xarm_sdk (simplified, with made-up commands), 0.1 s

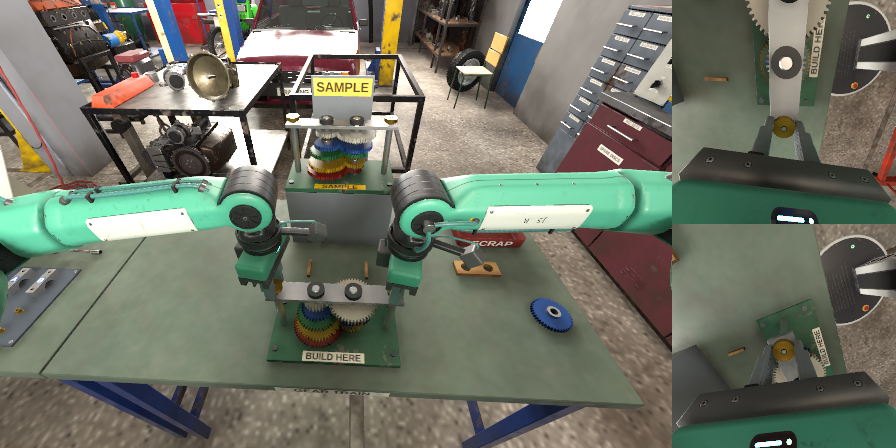R 424 -125 167, 1 0 -100, -96 28 -1, 28. L 442 105 167, 0 0 -100, -97 22 0, 28. Base. Camera 140 -3 606, 73 -2 -68, -3 -100 0
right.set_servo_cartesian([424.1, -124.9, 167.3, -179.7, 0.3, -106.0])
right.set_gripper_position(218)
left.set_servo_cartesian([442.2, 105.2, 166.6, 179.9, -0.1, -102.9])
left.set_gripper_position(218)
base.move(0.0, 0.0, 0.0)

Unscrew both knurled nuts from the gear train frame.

right.set_servo_cartesian([423.2, -125.0, 170.5, -179.8, 0.3, -105.6])
right.set_gripper_position(0)
left.set_servo_cartesian([442.2, 105.2, 169.7, 180.2, 0.0, -102.4])
left.set_gripper_position(0)
